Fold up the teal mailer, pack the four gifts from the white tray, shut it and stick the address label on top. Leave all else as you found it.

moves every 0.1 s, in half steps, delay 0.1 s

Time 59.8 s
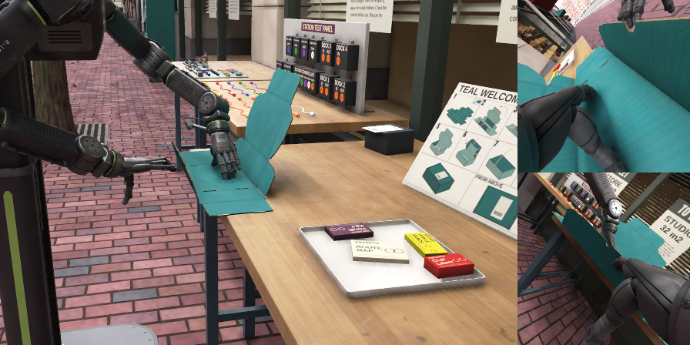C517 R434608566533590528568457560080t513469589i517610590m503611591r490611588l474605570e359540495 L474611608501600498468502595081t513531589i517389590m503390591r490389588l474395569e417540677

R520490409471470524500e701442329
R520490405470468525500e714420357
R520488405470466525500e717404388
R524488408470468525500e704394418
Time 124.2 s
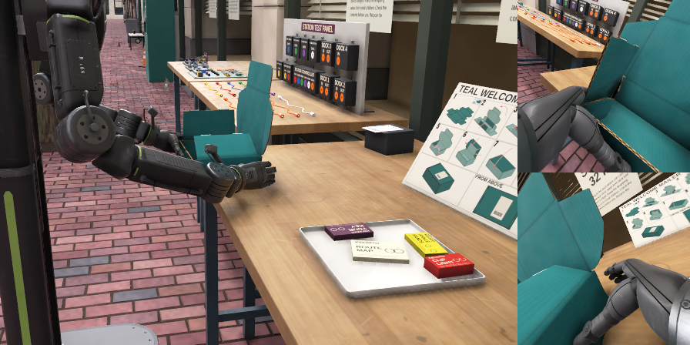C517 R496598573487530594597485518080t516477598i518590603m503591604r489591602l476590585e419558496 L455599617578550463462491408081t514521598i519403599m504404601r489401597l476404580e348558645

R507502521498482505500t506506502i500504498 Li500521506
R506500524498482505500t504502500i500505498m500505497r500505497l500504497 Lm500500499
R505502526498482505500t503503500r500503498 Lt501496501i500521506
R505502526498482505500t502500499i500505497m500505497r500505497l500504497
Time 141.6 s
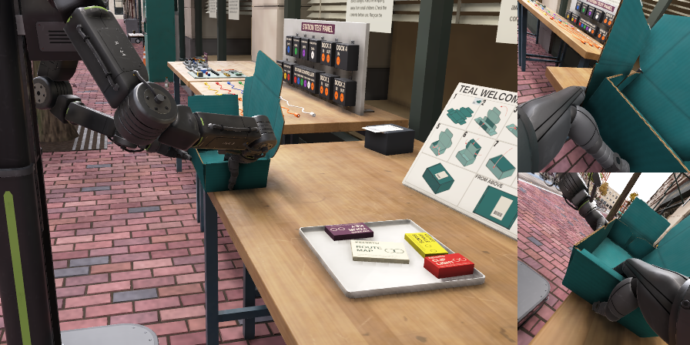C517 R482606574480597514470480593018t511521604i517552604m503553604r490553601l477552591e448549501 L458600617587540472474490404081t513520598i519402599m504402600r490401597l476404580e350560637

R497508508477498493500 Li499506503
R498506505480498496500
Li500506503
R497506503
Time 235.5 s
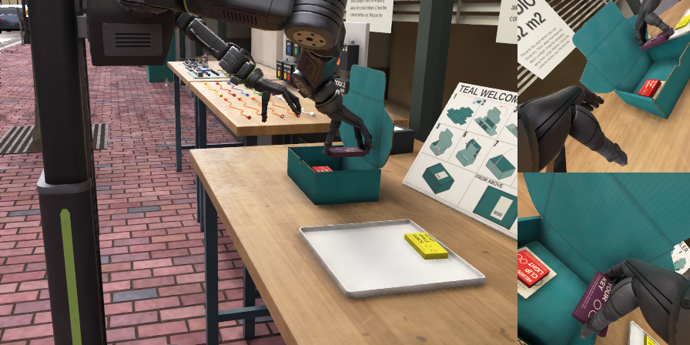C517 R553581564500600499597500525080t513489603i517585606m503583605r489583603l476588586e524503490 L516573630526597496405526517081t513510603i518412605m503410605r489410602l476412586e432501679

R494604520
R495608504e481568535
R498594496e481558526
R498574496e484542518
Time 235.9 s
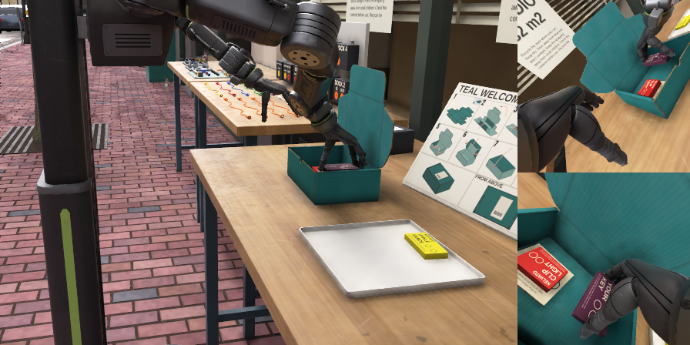C517 R552595570500600499597501525080t513489603i517585606m503583605r489583603l476588586e523513498 L516573630526597496405526517081t513510603i518412605m503410605r489410602l476412586e432501679

R498554496e487534515
R498540496t500509502i500496501m501496500r500499500e491526513
R498526496t500503501i500499500m500499500
Rt500499500i500501500m500501500r500501500l500501500
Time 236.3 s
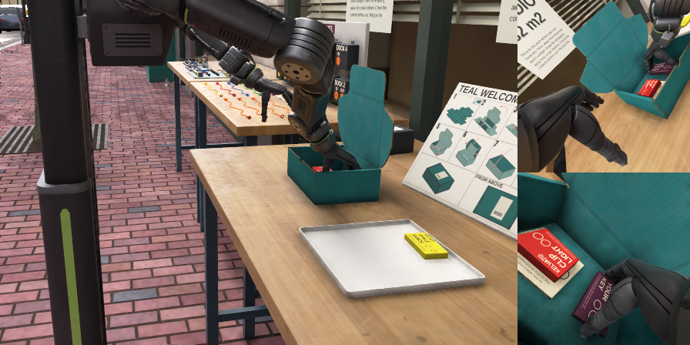C517 R552606570500600500597500526080t513489603i518585606m503583605r489583603l476588586e521519501 L516573630526597495405526517081t513510603i518412605m503410605r489410602l476412586e432501679

Ri500502499m500502500r500502500l500502499
Rt500499499i500503499m500503500r500503500l500502498
Rt500498499i500503499m500503500r500503500
Rt500495497i500507497m500508499r500507498l500503498
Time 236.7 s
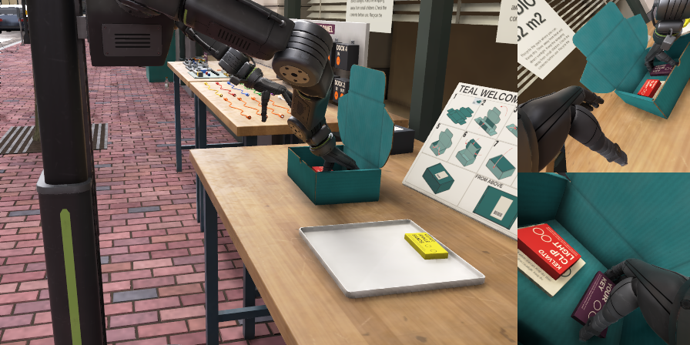C517 R552607570500600500597500526080t513487602i517586605m503584605r489585603l476589585e520520502 L516573630526597495405526517081t513510603i518412605m503410605r489410602l476412586e432501679

Rt500497497i500508495m500512497r500508497l500502498
Rt500500499i500506497m500513497
Rt501502501m500506498l500502498
Rt498502502m500499500l500502499
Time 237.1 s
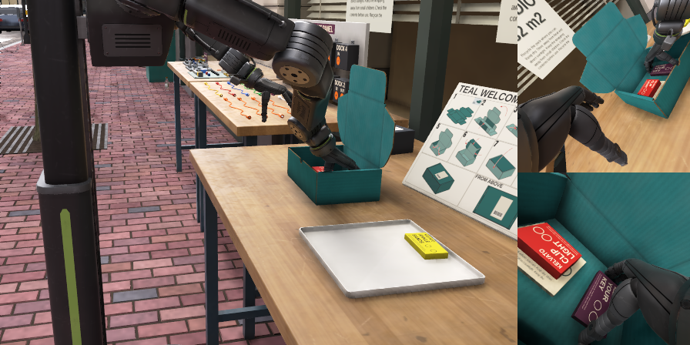C517 R552607570500600500597500526080t513483599i517592602m503595603r489593600l477590584e520520502 L516573630526597495405526517081t513510603i518412605m503410605r489410602l476412586e432501679

Rt499501501
Rt501500500
Rt501500499
R499496498
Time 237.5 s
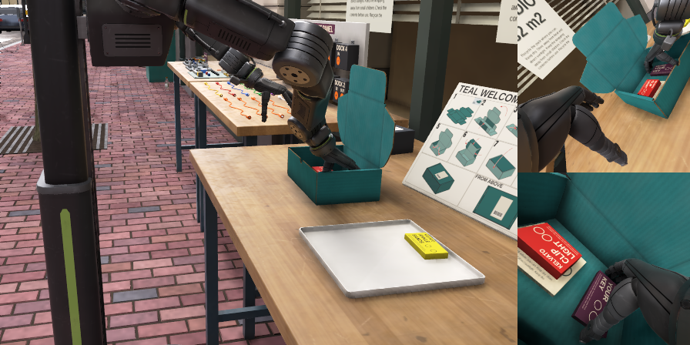C517 R552607570500600500597500526080t512485601i517593602m503595603r489594600l477592583e520520502 L516573630526597495405526517081t513510603i518412605m503410605r489410602l476412586e432501679

R499486498r500501500
R499468498
R498442496
R498416496e518448476
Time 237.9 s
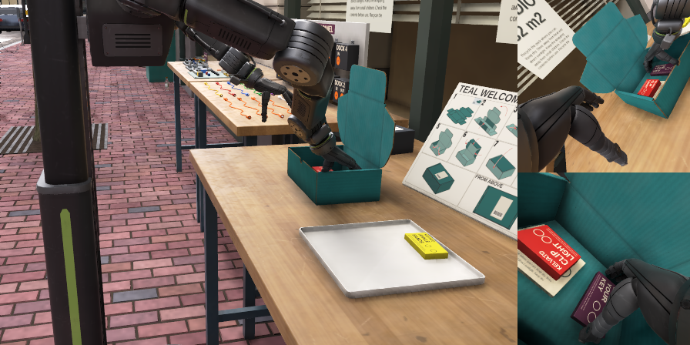C517 R552606570500600500597500526080t513485600i517593602m503594603r489595600l477592583e521520501 L516573630526597495405526517081t513510603i518412605m503410605r489410602l476412586e432501679

R498394496e521434473
R499382494500502500500t500496499i500504498m500503498r500503498l500503497e520426471
R502390481500508500500t501492496i500508495m500508495r500508495l500507494e516434467
R506408464500516500500t501492496
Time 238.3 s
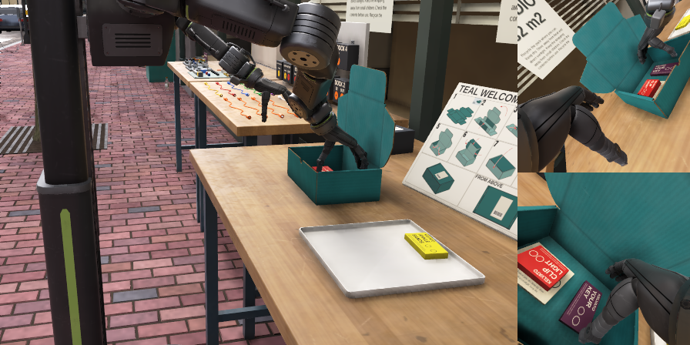C517 R552592570500600500597500525080t513484600i518594601m503595602r489596599l477592582e523511497 L516573630526597495405526517081t513510603i518412605m503410605r489410602l476412586e432501679

R509438439500528500500t500495497
R513464417500538500500t499498498
R517482402500546500500e492490444
R518492395500550500500e491490447
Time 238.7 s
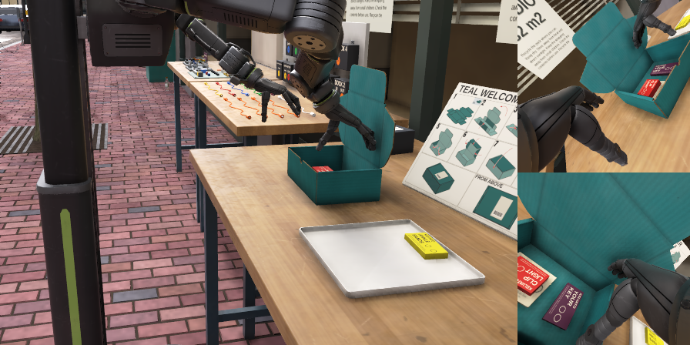C517 R553580563501600500599499513080t513477596i518601597m503602598r489603595l476599577e524504490 L516573630526597495405526517081t513510603i518412605m503410605r489410602l476412586e432501679

R519496392498550501500e493476451
R519496392498552501500e494474457
R521498396500550500500e496466467
R522498400500552500500e495472469
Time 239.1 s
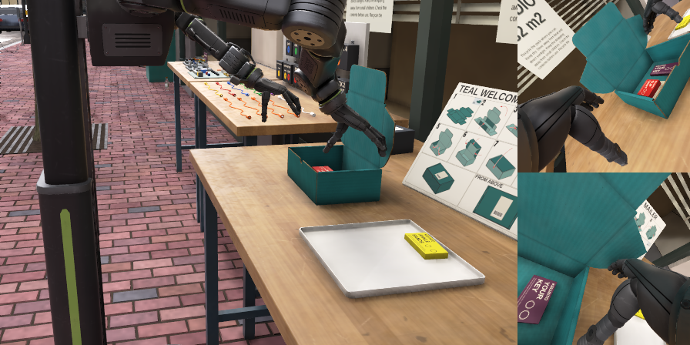C517 R556579546500600500599500487080t513477596i518601597m503602598r489603595l476599577e523502481 L516573630526597495405526517081t513510603i518412605m503410605r489410602l476412586e432501679

R526500402500550500500e496474476
R529500405498552501500e496476482
R533500408498550501500e495478480
R535502412500552500500e494490483
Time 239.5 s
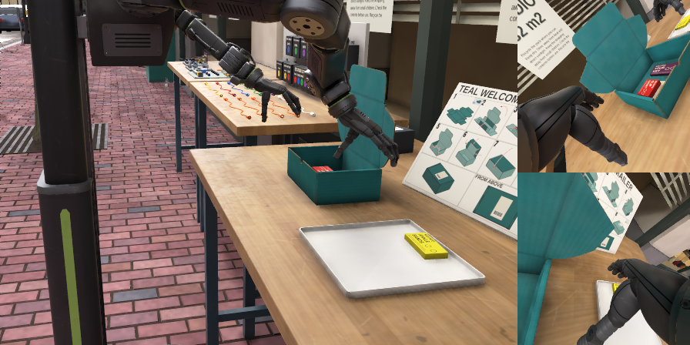C517 R560579531500600500592500460080t513477596i518601597m503602598r489603595l476599577e522497476 L516573630526597495405526517081t513510603i518412605m503410605r489410602l476412586e432501679

R536504415500552500500e495492485
R540504418500552500500e500488496
R542504419498550501500e501490502 Le503498501
R543504421497550499500e502500504
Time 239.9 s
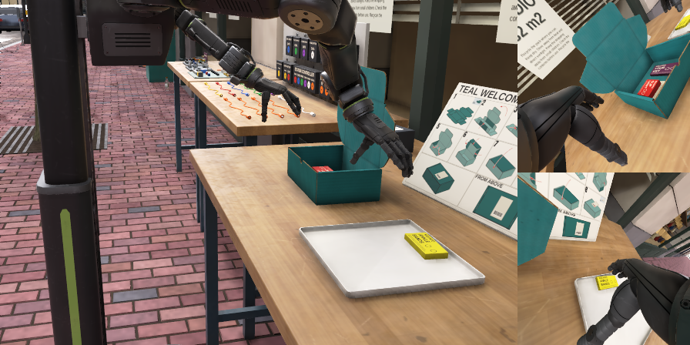C517 R566580518500600501577501437080t513477596i518601597m503602598r489603595l476599577e521495474 L516573630526597496405526517081t513510603i518412605m503410605r489410602l476412586e432501679

R544502423499550498500e502508504
R543506421499550498500e499514503
R543504421499552498500e500516504
R543506421500552500500e506510517
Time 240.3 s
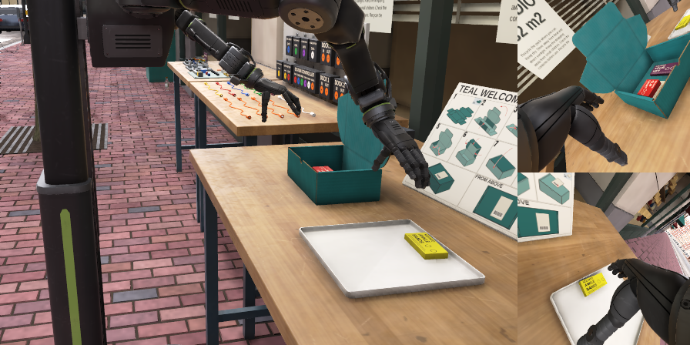C517 R573581506500600500557500418080t513477596i518601597m503602598r489603595l476599577e521495474 L516573630526597496405526517081t513510603i518412605m503410605r489410602l476412586e432501679

R541508422500550500500e509508524
R543504425500548500500
R537502437499542498500
R527502448499534498500
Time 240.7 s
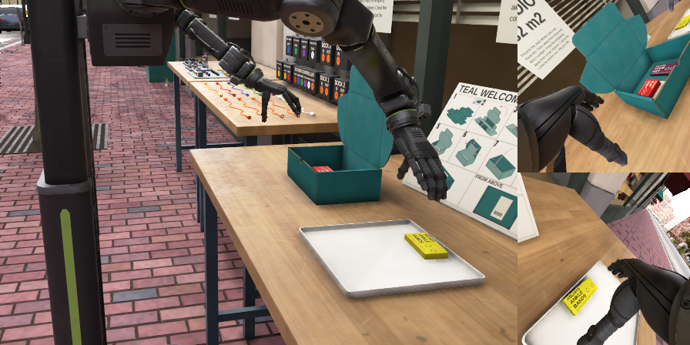C517 R580582494500600500533501406080t513477596i518601597m503602598r489603595l476599577e522497476 L516573630526597496405526517081t513510603i518412605m503410605r489410602l476412586e432501679

R516502468499522498500
R508500483
hold
hold
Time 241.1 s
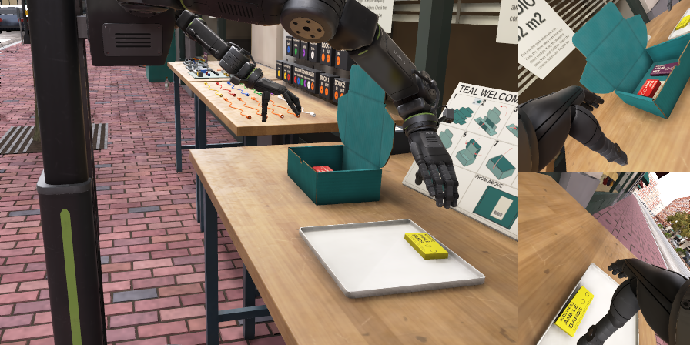C517 R584582487500600500518500402080t513477596i518601597m503602598r489603595l476599577e522499478 L516573630526597496405526517081t513510603i518412605m503410605r489410602l476412586e432501679

hold
hold
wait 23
R497510499
R497524497500502500500
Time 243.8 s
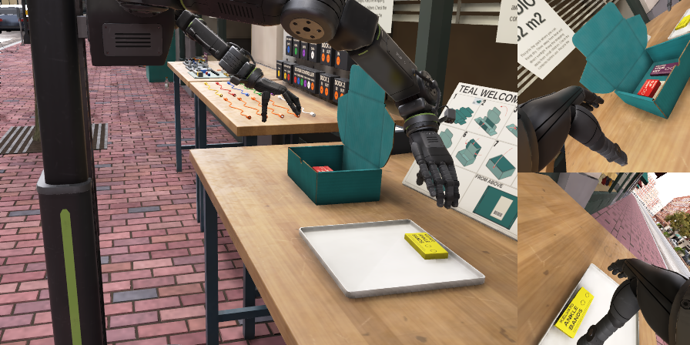C517 R584582487500600500518500402080t513477596i518601597m503602598r489603595l476599577e522499478 L516573630526597496405526517081t513510603i518412605m503410605r489410602l476412586e432501679

R497548497500504500500
R497570497500506500500
R497586497500506500500
R495592498500506500500
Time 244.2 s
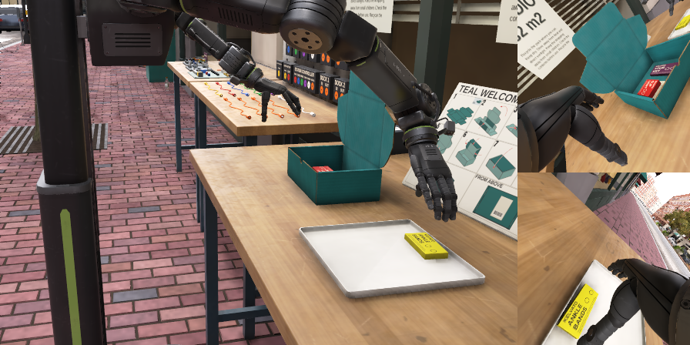C517 R584590487500600500516500401080t513477596i518601597m503602598r489603595l476599577e522504481 L516573630526597496405526517081t513510603i518412605m503410605r489410602l476412586e432501679

R495584498
R495572498
R496554500
R496540500
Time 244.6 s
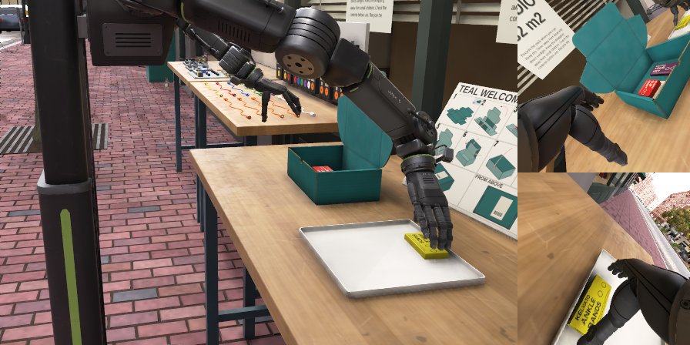C517 R583603487500600500514500401080t513477596i518601597m503602598r489603595l476599577e521515488 L516573630526597496405526517081t513510603i518412605m503410605r489410602l476412586e432501679

R497524499
hold
hold
Rt500502501i500496502m500497502r501496503l500497502
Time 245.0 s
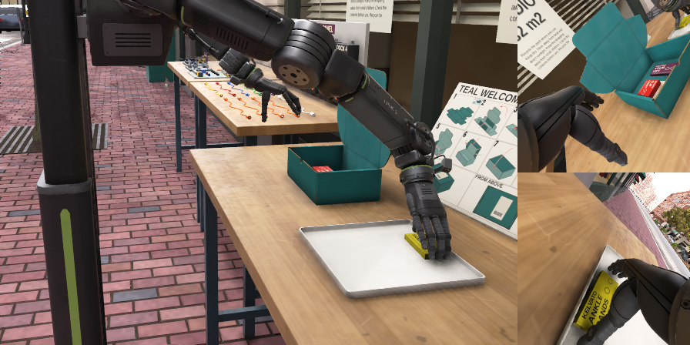C517 R583607487500600500514500401080t513477596i518601597m503602598r489603595l476599577e520520492 L516573630526597496405526517081t513510603i518412605m503410605r489410602l476412586e432501679

Rt500505503i500494503m500495503r501493504l500495504
Ri500495503m500495503r500493504
Ri500497502m500495503r500493504l500495504
Rt500502501i500497502m500495503r500494503l500494505
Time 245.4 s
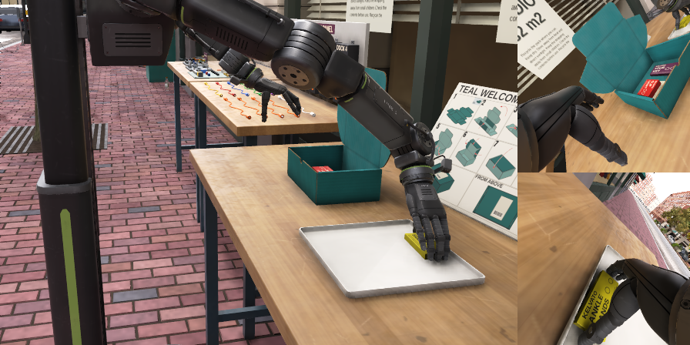C517 R583607487500600500514500401080t513481598i517596600m503598601r490596599l476594581e520520493 L516573630526597496405526517081t513510603i518412605m503410605r489410602l476412586e432501679

Rt500502501i500497502m500495503r500495503
Rt500502502i500496503m500495503r500495502l500496503
Rt500503502i500496502m500495502r500495501l500495503
Rt500504503i500494503m500494502r500495500
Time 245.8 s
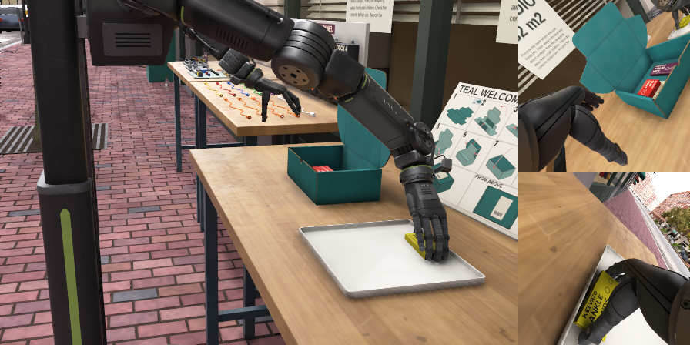C517 R583607487500600500514500401080t513483600i517593602m503593604r490590602l476588585e520520493 L516573630526597496405526517081t513510603i518412605m503410605r489410602l476412586e432501679

Rt500503501i500494502m500494501r500501500
Rt500502501i500501500r500501500
Rm500495501
Rt500503501m500494501
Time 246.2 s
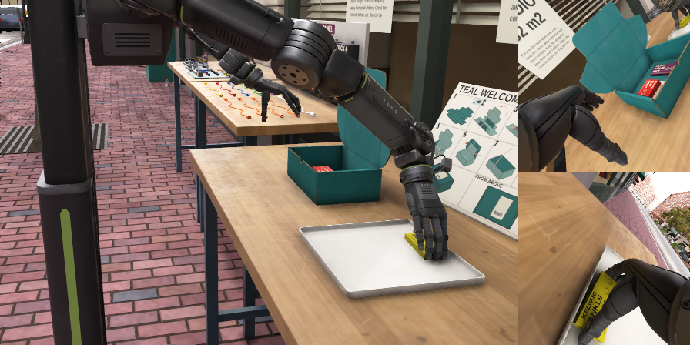C517 R583607487500600500514500401080t512482600i517591603m503589605r490590602l476585587e520520492 L516573630526597495405526517081t513510603i518412605m503410605r489410602l476412586e432501679

hold
Rt500509504i500496502m500498501r500499500l500498501
Rt500514505i500493503m500496501
Rt500518505i500492503m500495501r500498501
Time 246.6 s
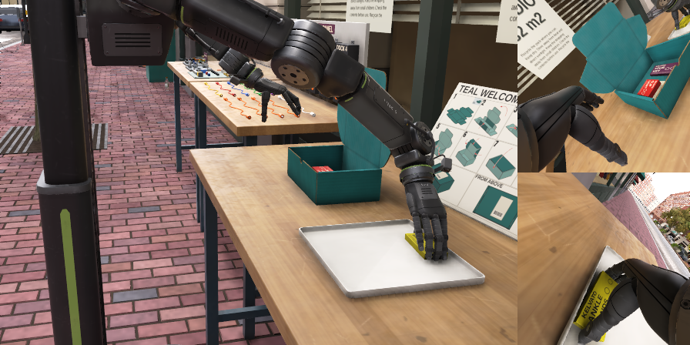C517 R583607487500600500514499401080t513484601i517591603m503589605r490589602l476584588e520520493 L516573630526597495405526517081t513510603i518412605m503410605r489410602l476412586e432501679

Rt500517505m500494501r500497501
R497500499
R497494499t500515504
R497484499
R497468499e511466482
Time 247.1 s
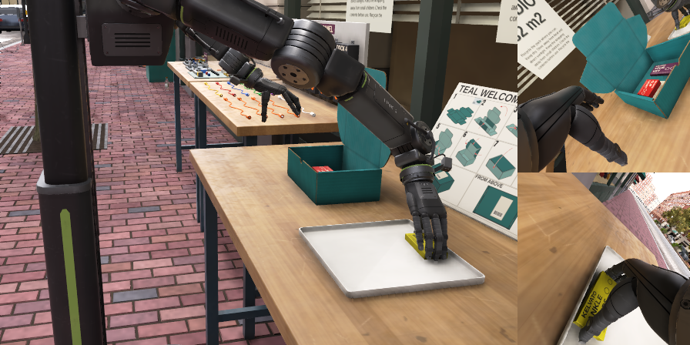C517 R583607487500600500514500401080t512485602i517590604m503589605r489589602l476583588e520520492 L516573630526597495405526517081t513510603i518412605m503410605r489410602l476412586e432501679

R497452497
R497438497
R495432498
R497440499
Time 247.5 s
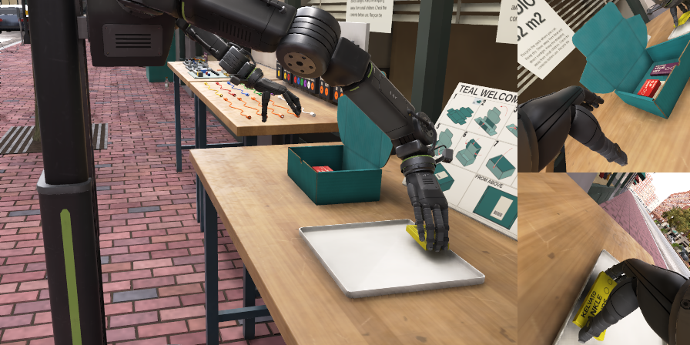C517 R583601487500600500514500401080t513486602i517590604m503589605r489589602l476583588e522513488 L516573630526597496405526517081t513510603i518412605m503410605r489410602l476412586e432501679

R497452499
R497470499
hold
R497492499
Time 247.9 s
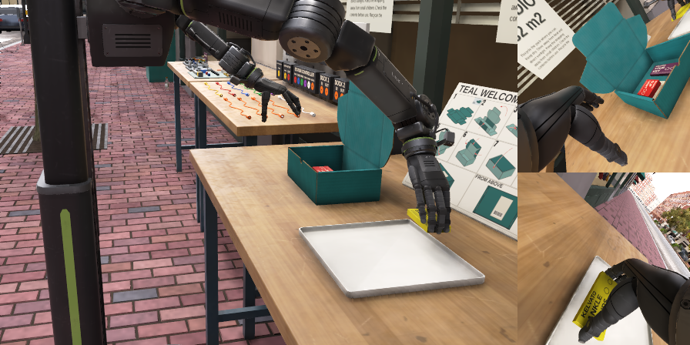C517 R583593487500600500514500401080t513486602i517590604m503589605r489589602l476583588e522507483 L516573630526597496405526517081t513510603i518412605m503410605r489410602l476412586e432501679

hold
hold
Rt498514504
hold
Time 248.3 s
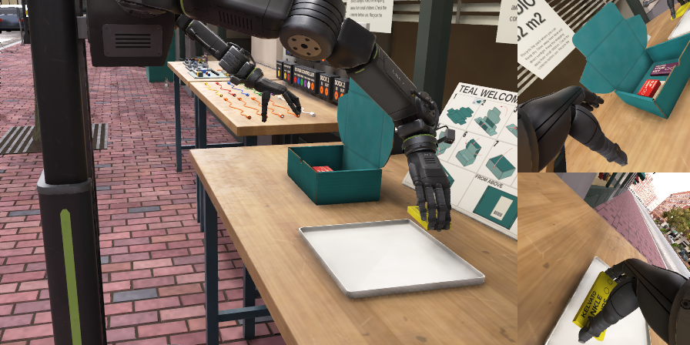C517 R583592487500600500514500401080t513486602i517590604m503589605r489589602l476583588e522506483 L516573630526597496405526517081t513510603i518412605m503410605r489410602l476412586e432501679

hold
hold
hold
hold
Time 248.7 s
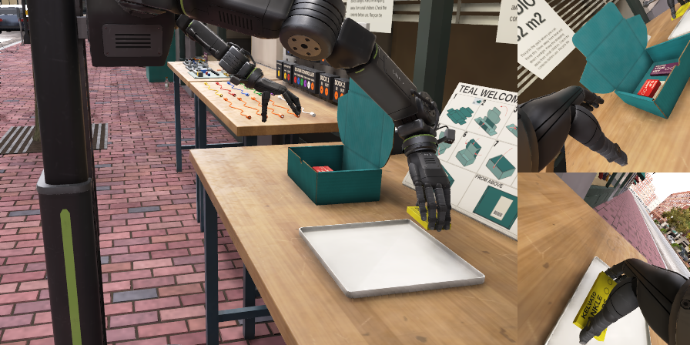C517 R583592487500600500514500401080t512485602i517590604m503589605r489589602l476583588e522506483 L516573630526597496405526517081t513510603i518412605m503410605r489410602l476412586e432501679

hold
Rt501514504
hold
hold
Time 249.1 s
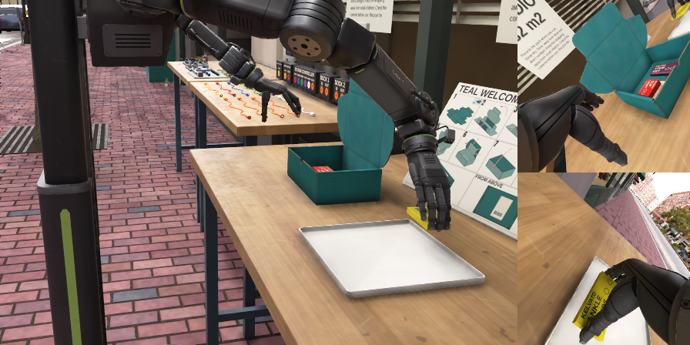C517 R583592487500600500514500401080t512486602i517590604m503588605r489589602l476583588e522506483 L516573630526597496405526517081t513510603i518412605m503410605r489410602l476412586e432501679

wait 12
Rt499513504r500497501
hold
hold
hold
Rt501512503i500494502m500496500r500501500l500498501
